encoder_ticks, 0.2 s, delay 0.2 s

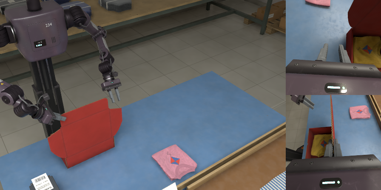R joints 93 47 -110 82 -36 42 52, 570 -113 356, 0 77 -64, 100 -1 0, 3. L joints -33 38 1 125 -20 -44 54, 423 264 210, 64 -7 -76, 0 -100 9, 29. Torso joints 931. Base. Camera 1748 -429 1350, -67 45 -60, 56 83 -1
3103,2583,800,2983,1643,2523,2634,3,1672,2478,2059,3470,1821,1545,2664,29,931,0,0,2048

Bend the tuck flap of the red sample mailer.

3101,2609,803,3022,1663,2487,2612,4,1671,2478,2059,3471,1822,1545,2663,29,931,0,0,2048
